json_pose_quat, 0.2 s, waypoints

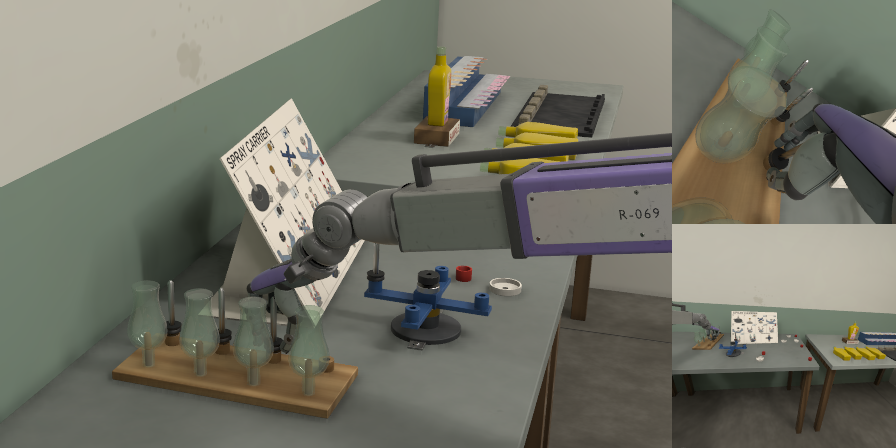R 735 -186 48, 0 0 -100, 94 -33 0, 30, tips 15 24 122, 24 67 123, 7 71 123, -9 31 78, -18 32 70. Base. Camera 240 1141 720, 27 -90 -33, -95 -30 2
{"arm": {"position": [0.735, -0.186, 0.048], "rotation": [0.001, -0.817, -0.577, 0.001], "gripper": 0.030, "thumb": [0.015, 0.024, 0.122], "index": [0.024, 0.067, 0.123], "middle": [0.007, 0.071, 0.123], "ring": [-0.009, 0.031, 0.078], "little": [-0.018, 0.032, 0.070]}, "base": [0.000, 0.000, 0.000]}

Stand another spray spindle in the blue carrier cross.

{"arm": {"position": [0.735, -0.185, 0.044], "rotation": [0.001, -0.819, -0.573, 0.001], "gripper": 0.022, "thumb": [0.015, 0.029, 0.122], "index": [0.024, 0.062, 0.123], "middle": [0.007, 0.066, 0.123], "ring": [-0.009, 0.031, 0.077], "little": [-0.018, 0.032, 0.071]}, "base": [0.000, 0.000, 0.001]}
